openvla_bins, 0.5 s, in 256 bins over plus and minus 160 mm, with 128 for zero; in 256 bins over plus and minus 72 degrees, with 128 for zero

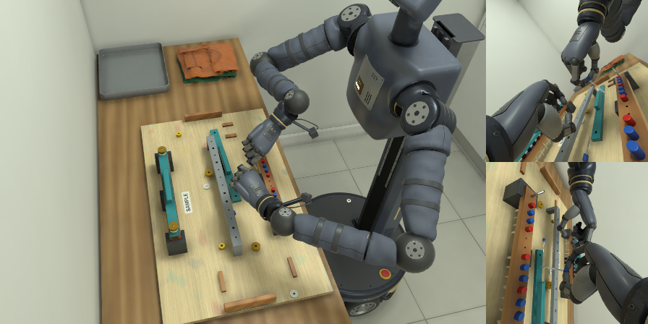R 17 -15 1350, -56 42 71, -38 63 -67, 1, tips 18 35 106, 21 56 108, 6 45 63, -10 43 56, -22 42 51. L -4 62 1300, -42 6 91, 39 91 12, 9, tips 17 -30 107, 18 -64 108, 6 -43 74, -10 -40 66, -21 -40 59. Base. Camera 1143, 1 -67 -75

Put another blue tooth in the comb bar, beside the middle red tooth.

169 147 115 140 104 146 0 128 128 128 128 128 128 128 128 128 128 128 128 128 128 128 128 128 128 128 128 128 23 128 128 128 128 128 128 128 128 128 128 128 128 128 128 128 128 128 128
